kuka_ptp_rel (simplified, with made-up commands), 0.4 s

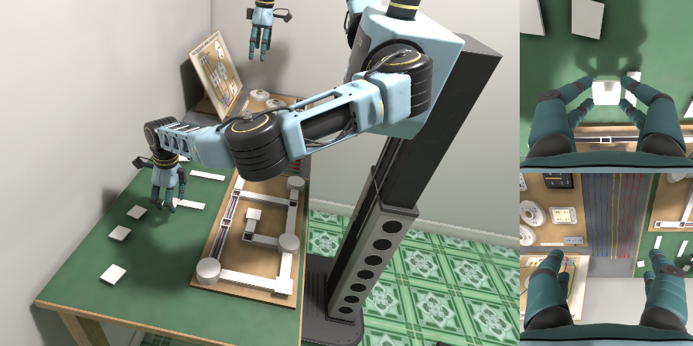R joints -17 128 26 121 -56 75 131, 391 -265 361, 0 0 -100, 0 100 0, 112, tips 19 -66 131, 19 66 131, -19 66 131, -19 -66 131. L joints 68 34 -93 70 -103 70 -54, 539 207 59, 0 0 -100, -5 -100 0, 35, tips 19 26 130, 19 -25 130, -19 -25 131, -19 26 131. Torso joints 812. Base. Camera 261 776 658, 6 -79 -62, -98 -15 10

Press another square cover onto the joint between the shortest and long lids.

R: PTP_REL {A1 -0.07, A2 0.03, A3 0.01, A4 -0.07, A5 0.01, A6 -0.02, A7 -0.05}
L: PTP_REL {A1 -0.58, A2 7.81, A3 -2.01, A4 21.48, A5 -5.49, A6 1.49, A7 15.18}
L: GRIP(20.4)
